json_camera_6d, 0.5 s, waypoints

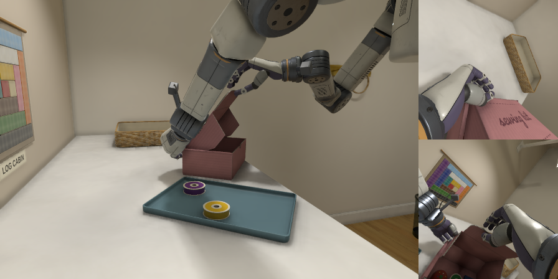R 73 -147 755, -71 62 34, -66 -75 -1, 13, tips 14 33 125, 21 61 125, 4 61 125, -13 61 121, -28 63 109. L -78 -1 826, 33 9 94, 87 -42 -27, 4, tips 16 -38 124, 21 -57 125, 4 -56 125, -13 -57 121, -28 -59 109. Base. Camera 265, 1 -98 -20
{"right": {"position": [0.073, -0.147, 0.755], "rotation": [-0.255, 0.229, -0.939, -0.657, -0.754, -0.005], "gripper": 0.013, "thumb": [0.014, 0.033, 0.125], "index": [0.021, 0.061, 0.125], "middle": [0.004, 0.061, 0.125], "ring": [-0.013, 0.061, 0.121], "little": [-0.028, 0.063, 0.109]}, "left": {"position": [-0.078, -0.001, 0.826], "rotation": [-0.367, -0.905, 0.214, 0.870, -0.415, -0.266], "gripper": 0.004, "thumb": [0.016, -0.038, 0.124], "index": [0.021, -0.057, 0.125], "middle": [0.004, -0.056, 0.125], "ring": [-0.013, -0.057, 0.121], "little": [-0.028, -0.059, 0.109]}, "base": [0.000, 0.000, 0.000]}

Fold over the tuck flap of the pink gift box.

{"right": {"position": [0.067, -0.139, 0.758], "rotation": [-0.254, 0.228, -0.940, -0.658, -0.753, -0.005], "gripper": 0.006, "thumb": [0.015, 0.039, 0.125], "index": [0.021, 0.056, 0.125], "middle": [0.004, 0.056, 0.125], "ring": [-0.013, 0.057, 0.121], "little": [-0.028, 0.058, 0.109]}, "left": {"position": [-0.079, -0.001, 0.825], "rotation": [-0.367, -0.905, 0.213, 0.870, -0.416, -0.266], "gripper": 0.004, "thumb": [0.016, -0.038, 0.124], "index": [0.021, -0.057, 0.125], "middle": [0.004, -0.056, 0.125], "ring": [-0.013, -0.057, 0.122], "little": [-0.028, -0.059, 0.109]}, "base": [0.000, 0.000, 0.000]}
